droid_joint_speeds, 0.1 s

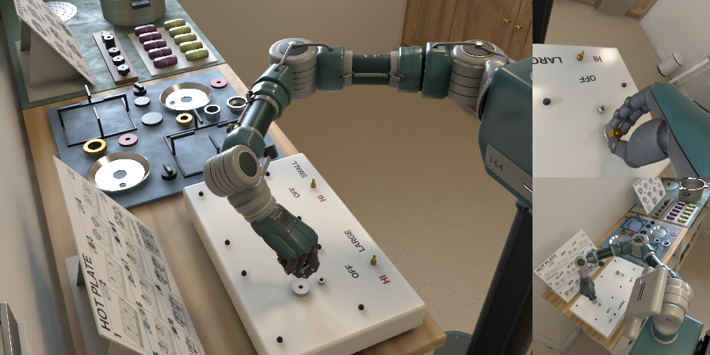R joints 87 38 -90 86 125 -83 -83, 493 -66 985, -1 0 -100, -62 79 1, 8, tips 15 34 124, 24 58 125, 7 58 125, -10 43 56, -22 42 51. Torso joints 709. Base. Camera 818 529 1767, -32 -69 -65, -90 43 -2

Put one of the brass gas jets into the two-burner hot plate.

[-0.02, -0.06, 0.01, 0.03, -0.03, 0.06, 0.07, 1.00, 0.000, 0.000, 0.000, 0.000, 0.000, 0.000, 0.000, 0.000, 0.000, 0.000, 0.000, 0.000, 0.000, 0.000, 0.000, 0.000, 0.000, 0.000, 0.00]
